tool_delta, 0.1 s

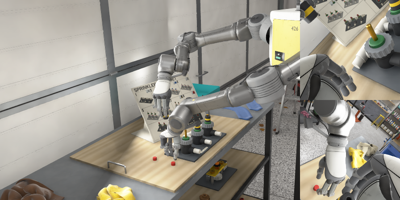R 29 522 1440, 0 100 0, -36 -1 -93, 20, tips 15 30 134, 26 66 136, 7 65 136, -11 47 60. L 48 678 1336, 0 100 0, 44 0 -90, 33, tips 15 -26 134, 25 -75 135, 7 -76 136, -11 -43 71. Base. Camera 741, -2 30 95, 100 7 0

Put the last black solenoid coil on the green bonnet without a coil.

R539495514500501493485t500516495i499493498m499493497r500499500 L500500500t500500500i500499500m500500500r500500500 B500500500
